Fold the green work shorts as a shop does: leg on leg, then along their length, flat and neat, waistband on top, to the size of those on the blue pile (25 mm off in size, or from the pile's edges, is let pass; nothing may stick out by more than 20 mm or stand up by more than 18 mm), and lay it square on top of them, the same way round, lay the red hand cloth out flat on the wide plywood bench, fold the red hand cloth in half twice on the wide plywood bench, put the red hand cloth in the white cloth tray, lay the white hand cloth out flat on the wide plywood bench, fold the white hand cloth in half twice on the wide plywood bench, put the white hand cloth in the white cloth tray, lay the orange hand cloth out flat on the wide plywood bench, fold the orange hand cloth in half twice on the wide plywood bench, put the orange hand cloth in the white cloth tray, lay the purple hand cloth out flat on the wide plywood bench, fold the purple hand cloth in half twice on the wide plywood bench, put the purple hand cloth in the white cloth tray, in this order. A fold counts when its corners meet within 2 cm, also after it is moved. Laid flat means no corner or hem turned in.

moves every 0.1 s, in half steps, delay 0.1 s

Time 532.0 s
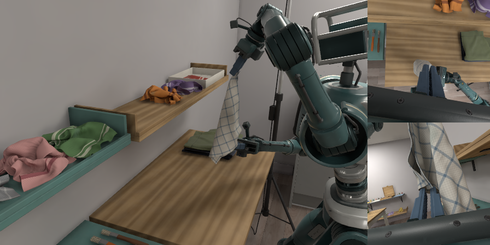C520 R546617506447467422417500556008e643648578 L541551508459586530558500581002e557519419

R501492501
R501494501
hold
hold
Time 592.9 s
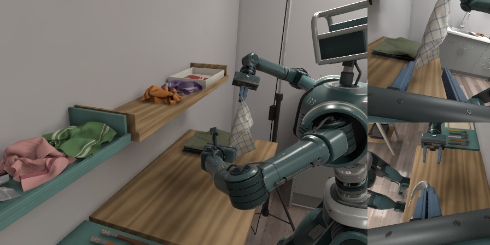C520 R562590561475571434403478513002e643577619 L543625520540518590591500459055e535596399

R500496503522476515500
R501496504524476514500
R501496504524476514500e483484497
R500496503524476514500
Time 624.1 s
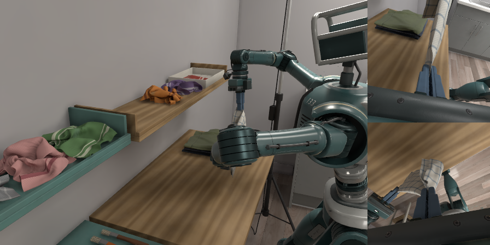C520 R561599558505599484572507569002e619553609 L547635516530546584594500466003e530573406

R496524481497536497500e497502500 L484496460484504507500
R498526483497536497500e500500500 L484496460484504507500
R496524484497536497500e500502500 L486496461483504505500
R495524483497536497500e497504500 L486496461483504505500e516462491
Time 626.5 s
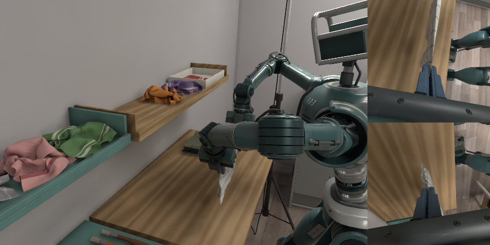C520 R555628536489596476591500459002e608555604 L533630479523582552591500459003e547559386

B497497500
B492492500
B485485499
B479478499
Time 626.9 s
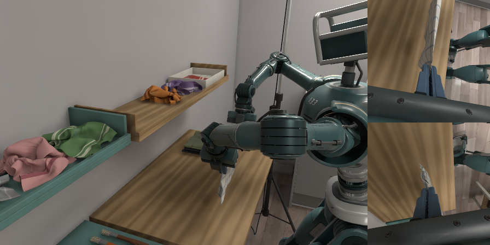C520 R558629537489596476591500459002e610555604 L535630480524582552591500459003e549559387

B474473499
B470470499
B467468499
B467467499
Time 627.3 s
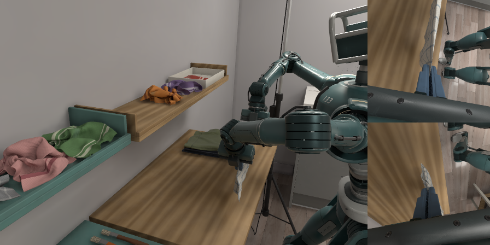C520 R574628543489596476591500459002e625555610 L552630487524582552591500459003e563559393

B468468499
B471470499
B474473499
B479478499
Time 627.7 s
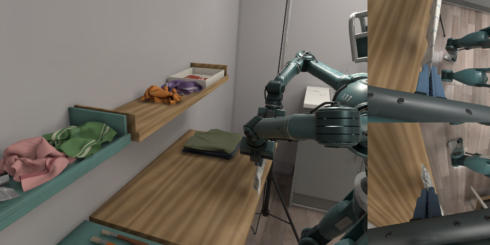C520 R593628551489596476591500459002e644555618 L570630495524582552591500459003e582559400

B485485500
B492492500
hold
hold
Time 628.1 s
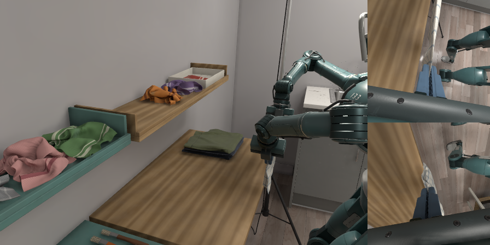C520 R601628554488596476591500459002e654555621 L578630498524582552591500458003e591559404

hold
hold
hold
R500500500 L500500500
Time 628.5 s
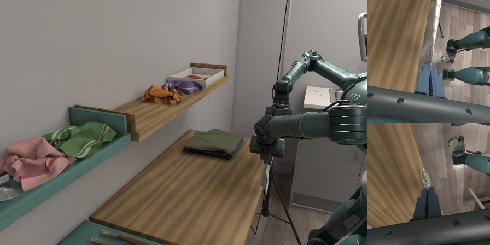C520 R601628554489596476591500459002e654555621 L577630498524582552591500458003e591559404

hold
hold
hold
hold
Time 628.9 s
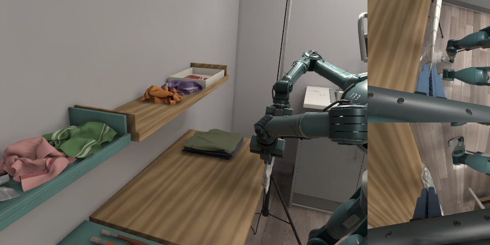C520 R601628554489596476591500459002e654555621 L577630498524582552591500458003e591559404

hold
hold
hold
hold
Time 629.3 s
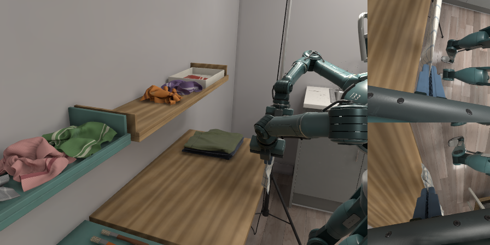C520 R601628554489596476591500459002e654555621 L577630498524582552591500458003e591559404

hold
hold
hold
hold
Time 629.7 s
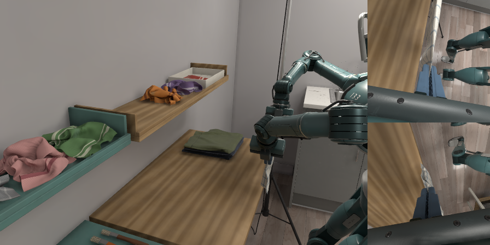C520 R601628554489596476591500459002e654555621 L577630498524582552591500458003e591559404

hold
hold
hold
hold
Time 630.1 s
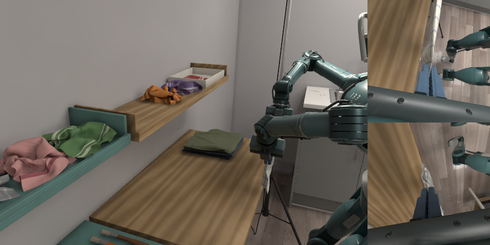C520 R601628554489596476591500459002e654555621 L577630498524582552591500458003e591559404

hold
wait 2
R500504500 L500504500
R500516500e500516500 L500516500e500516500
R500532500e501534501 L500532500e501534499
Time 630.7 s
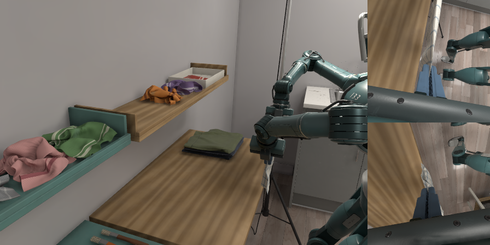C520 R601629554489596476591500459002e654555621 L578630498524582552591500458003e591559404

R500544500e501544501 L499544499e501544499
R500550500e499546501 L499550499e499546501
R501548501e499544501 L500548500e499544501
R501544501e500540500 L500542500e500542500
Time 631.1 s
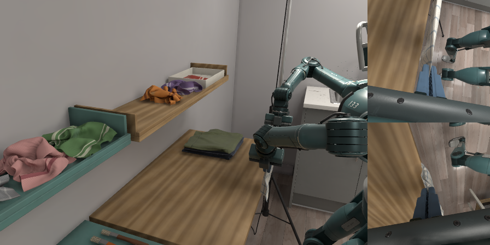C520 R601638554489596476591500459002e654564621 L577639498524582552591500458003e591567404

R500534500e503536500 L500534500e501538499
R500522500e503530500 L500522500e503532497
hold
hold
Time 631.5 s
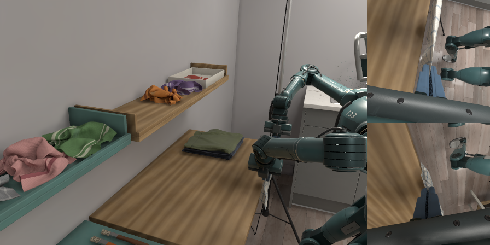C520 R601646554489596476591500459002e654572621 L577647498524582552591500458003e591576404

hold
hold
hold
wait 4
R503508500499500499500 L503508497
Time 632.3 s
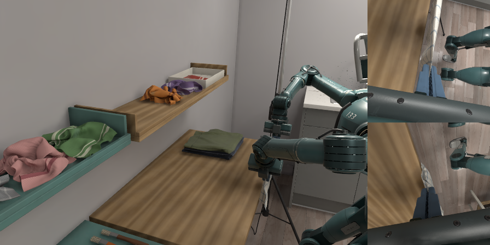C520 R601646554489596476591500459002e654572621 L577647498524582552591500458003e591576404

R504518499 L507518496500500497500e499516496
R506530497499500496500 L509530495497500494500e494526497
R507538496497500491500 L509538495496498493500e492526500
R506544497497500491500 L504542496496498493500e489528502
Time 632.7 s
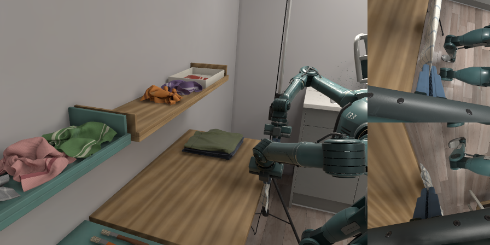C520 R601650553490596475591498459002e653574621 L579651497526582551591498458003e590579404

R501542499499500493500 L501540499497500491500e486528508
R490540504499500493500 L493538501497500491500e483524514
R477538511497500494500 L483532508496500493500e478522521
R470534515 L477528511496500493500e477524525
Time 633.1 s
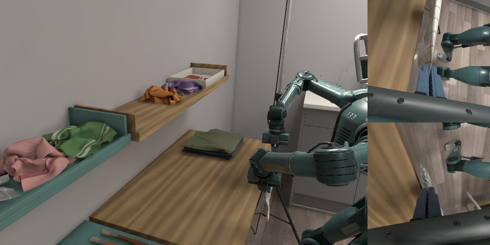C520 R601659553496596473591492459002e649580621 L579660497530581549591491459003e587585406

R466530516500500497500 L473526512496500493500e479522522
R464526517499500496500 L471522513497500494500e479526525
R463520516 L471518513499500496500e481516526
R461518517499500499500 L471516513499500496500
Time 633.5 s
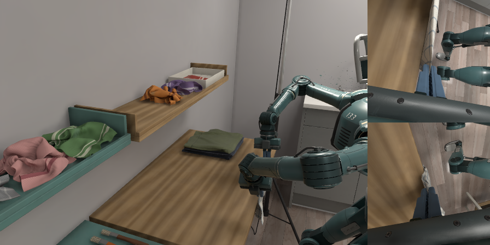C520 R594666557500596472591489460002e645585619 L573666499535581547590485460003e582590411

R461518517 L468514513497500494500
R458516517499500499500 L467514514497500494500
R458516517 L468514513499500496500
R460518518e477516481 L468514513
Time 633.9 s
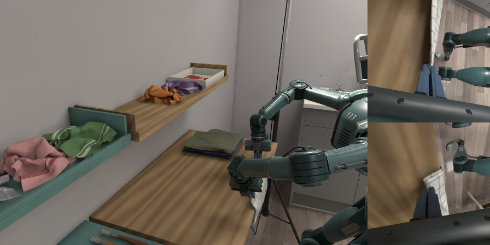C520 R585670560501596471591487460002e641590617 L566669503538580546590481460003e577592418

R460518518501502499500e478510479 L468514513499500499500
R458518517 L467516514
R458516517500500500500 L467516514
R461516517 L468516513
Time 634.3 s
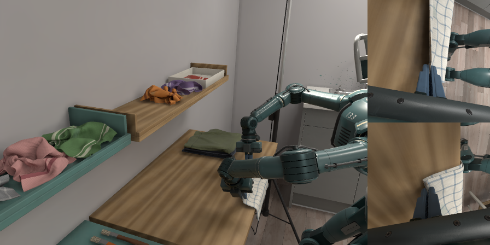C520 R576674564502596471590486459002e637594612 L559672506539580545589479460003e574595425

R464514514 L473512512
R473510512 L478510509
R483506508 L486506505
R493504504 L494502503
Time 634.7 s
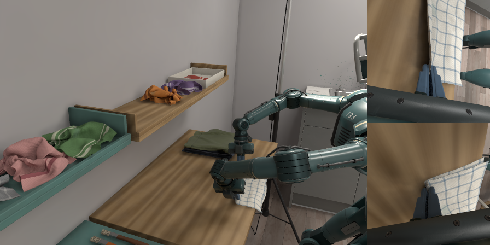C520 R568676567502596471591486460002e633599608 L553675508539580545589479460003e572598430

hold
hold
hold
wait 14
R496502501
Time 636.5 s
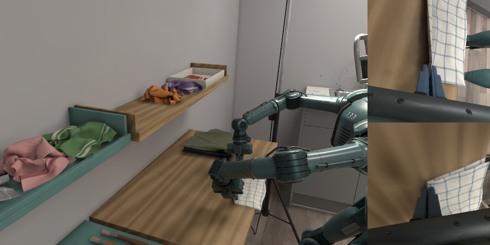C520 R567677568502596471591486460002e633599608 L552676509539580545589479460003e572598431

R490502501499500499500
R487502501499500496500
R486502502499500496510
R490502501499502496505
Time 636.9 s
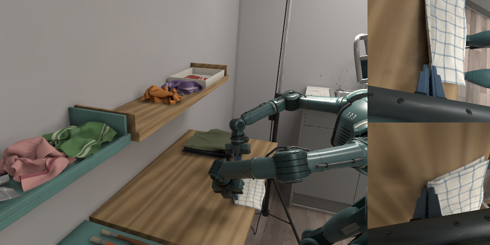C520 R565677568504595470590484460002e631601606 L552676509539580545589479460003e572598431

R496500501500502497508
R499498501500500500500
R499496501500500500511
R500498500500500500500
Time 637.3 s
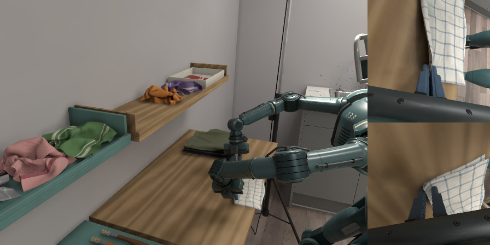C520 R564677568505595470590483460017e630601604 L552676509539580545589479460003e572598431

R499498499
R500498500
hold
hold
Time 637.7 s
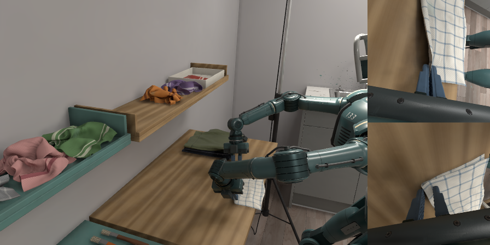C520 R564676568505595470590483460018e630601604 L552676509539580545589479460003e572598431

hold
R501488499501500504503
R503474494504500510509e511468517
R506454492509500519500
R507444488512498524500
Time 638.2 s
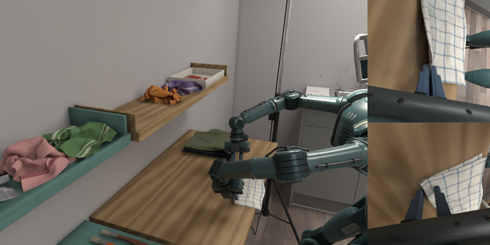C520 R564674568501596471590487459026e631598606 L552676509539580545589479460003e572598431

R510458488515488522500
R512478486515478516500
R510488485517472512500
R512490486518470510503
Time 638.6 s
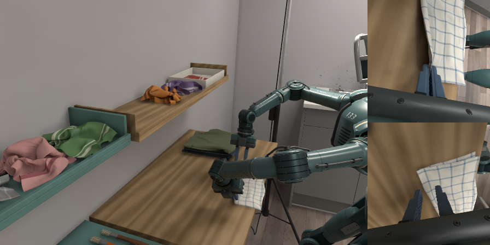C520 R567665565488597481594505467027e635588610 L552676509539580545589479460003e572598431

R513490488519470512500e497472491
R512490486518472513500e500468492
R510490485517472512500
R510492488518470510500
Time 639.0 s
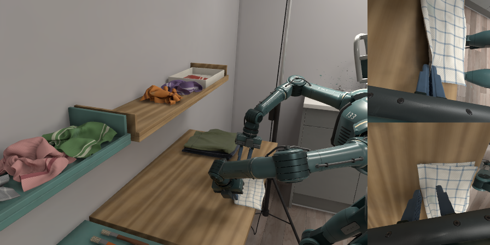C520 R569663562482598491598518491030e635582609 L552676509539580545589479460003e572598431

R510490488519470512500 L500500500
R510492488518472513503
R509492486518472513500
R509494486518472510500
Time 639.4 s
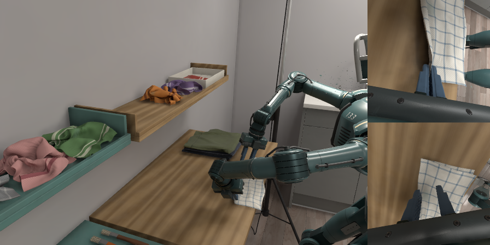C520 R571661559473596500595526516032e635578607 L552676509539580545589479460003e572598431

R509492486518472510500e496476484
R509492486519470512500
R508492485518470513500
R508494485517472512500
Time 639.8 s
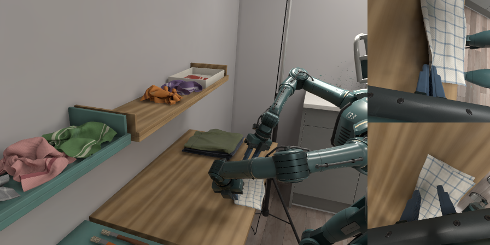C520 R573659556464593507586530540033e634573604 L552676509539580545589479460003e572598431

R506494486517472512500
R508496485519472512500
R508496485519472512500
R506494483518470513503
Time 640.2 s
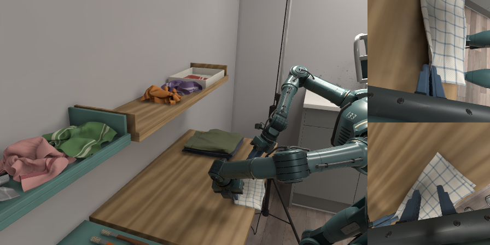C520 R575658553454588510572531562033e634570601 L552676509539580545589479460003e572598431

R508494482517470512500
R508496482518472510500
R506496483519472512500
R508494482518472513500e495486480
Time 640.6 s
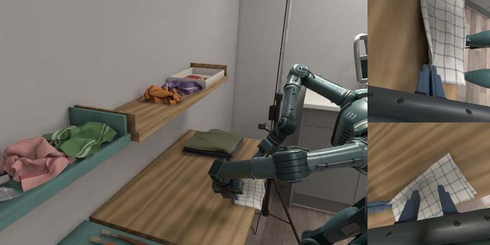C520 R577656549444582510553526581036e633568598 L552676509539580545589479460003e572598431

R508496479517472512500
R508498479518472510500
R506496480519470512500
R505496479518470513503
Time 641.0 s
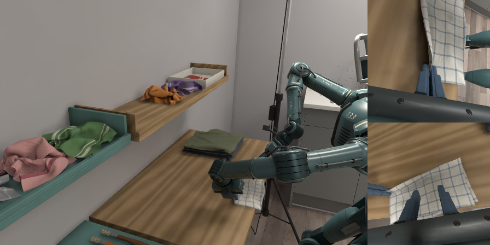C520 R578656544434575508532518593036e631565594 L552676509539580545589479460003e572598431

R508496476517472512500
R508498476518472510500
R508498476519472512500
R508498476522476512500
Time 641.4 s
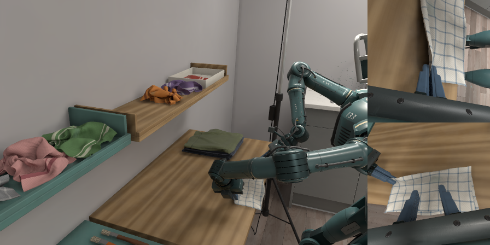C520 R580655539427568502508506599039e630564590 L552676509539580545589479460003e572598431

R508500473527482511500
R508502471531486510500
R508504471532488508500e478502430
R508506468534490510500e475522447
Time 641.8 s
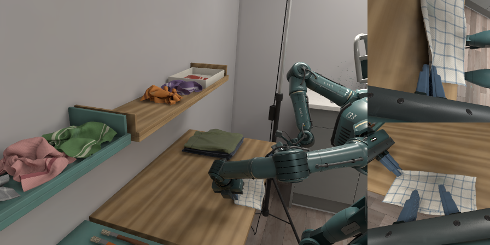C520 R582655533421561503493486599039e626563579 L552676509539580545589479460003e572598431

R508508465534490510500e473544459
R508510462532490508503e474552464
R507512461532488508500e477554461
R506512459534488510500e479558463
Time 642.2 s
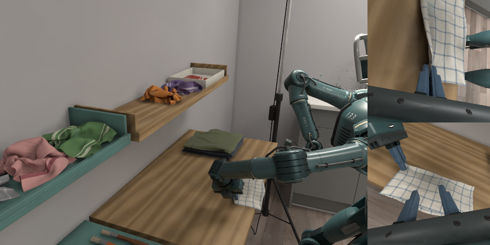C520 R583656526416554512487460591042e620571569 L552676509539580545589479460003e572598431

R507514458534488510500e482562460
R507516458532490508500e486562458
R504518458532490508500e490566460
R503518459534488510500e492570471
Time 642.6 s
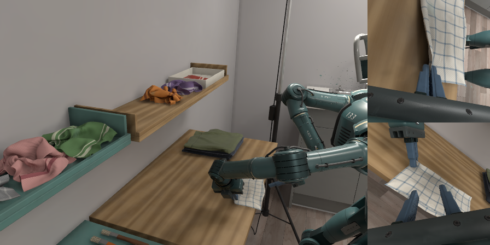C520 R585659517412544517483438576042e616585560 L552676509539580545589479460003e572598431

R501518460534488510500
R500520462532488508500e502596496
R497522465532488508500e508604506
R495522469534488510503e514594500
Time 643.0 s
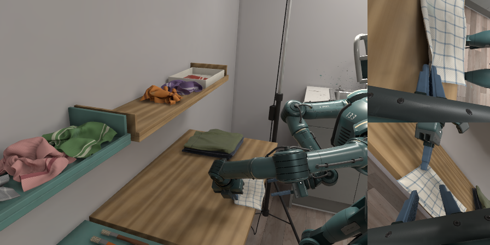C520 R585664507408533519482419556042e616603555 L552676509539580545589479460003e572598431

R494522470534488510500e517576492
R492524471532488508500e519566491
R492526477532494508500e523568489
R496520487524498508500e520554492
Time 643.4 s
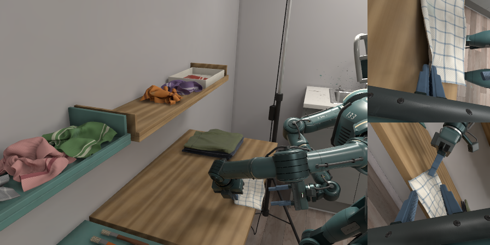C520 R583669501404522518484407532045e619621554 L552676509539580545589479460003e572598431

R499510496511500503500e511526498
hold
hold
hold
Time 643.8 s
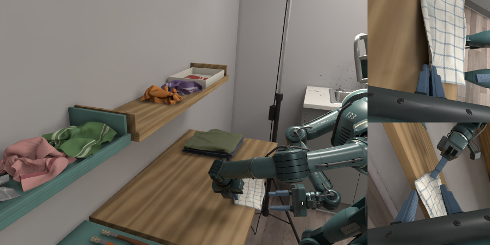C520 R583672499403517520487403521045e622628553 L552676509539580545589479460003e572598431

R499504499503498503500
R497510500506496503497e506514503
R496518498510494505500e510524507
R493522501514494503496e511526506
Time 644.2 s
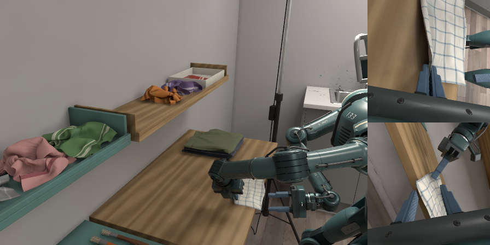C520 R582673499403515519489402518042e623629553 L552676509539580545589479460003e572598431

R489520500515494505500e510520505
R487518501513494505497e508516503
R483514502510496505500e507514504
R480512505508498503497e507514504
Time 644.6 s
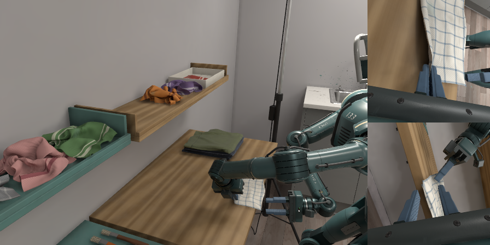C520 R580678499402509516492401507037e625634554 L552676509539580545589479460003e572598431

R474508505507500504500e508514506
R474506505506500503500e510516507
R479504504504500502500e508514509
R484502504504500502500e507510507
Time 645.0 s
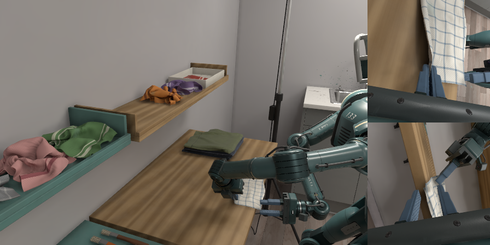C520 R574679500401506516494400502034e627638555 L552676509539580545589479460003e572598431

hold
hold
R500500500
hold
R500498500500500500488
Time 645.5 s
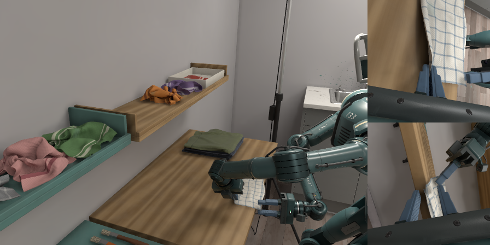C520 R573680500401505516495400501034e628639556 L552676509539580545589479460003e572598431

R499498501
R497498503e504508510
hold
hold
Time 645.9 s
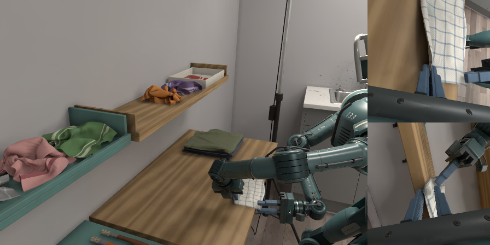C520 R573679501401505516495400501022e628639557 L552676509539580545589479460003e572598431

hold
R500500500500500500478
hold
hold
hold
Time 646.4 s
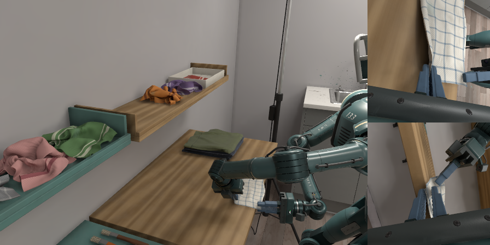C520 R573679501401505516495400501008e628640557 L552676509539580545589479460003e572598431

hold
hold
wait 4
R500498500494500503500 L500496500500496500500
R501492501489500502500e508512512 L500492500497494500500
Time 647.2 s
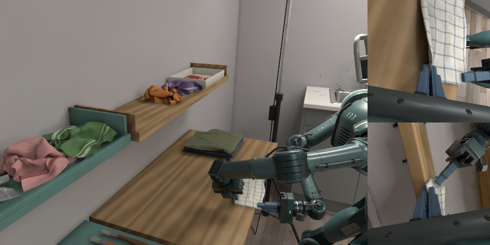C520 R573679501401505516495400501003e628640557 L552676509539580545589479460003e572598431

R503486503480502502500e515520519 L500486500493490501500
R501482504472502505500e518524522 L501480504490484501500
R503478506467502506500e519526523 L503476506490480501500
R503478509466504505500e515518522 L503478506487482501500
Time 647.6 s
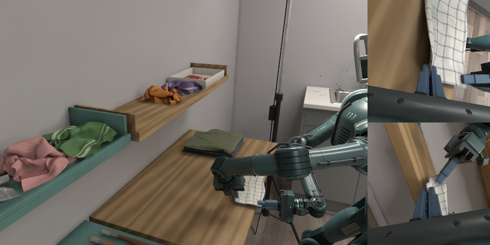C520 R573676501401505516497401516003e631644561 L552673509535583545592478469003e572595430

R503478509466504505500 L501478507487482501500
R503478509464504506500 L501478510487480501500
R504478510464504506500 L502478511487478501500
R505478511466504505500 L502480511489478502500e501480504
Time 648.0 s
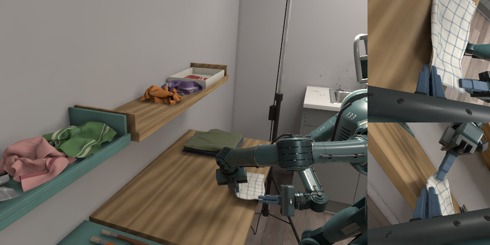C520 R574671503402506517501409542003e633646565 L553668511527587541596477485003e573588430

R507478513467506506500 L504480513487478501500e501480507
R508480514466508507500 L504478516487478501500e500480511
R508480517466508507500 L505478520486476502500e498482516
R508480520467506506500 L504480521486476502500
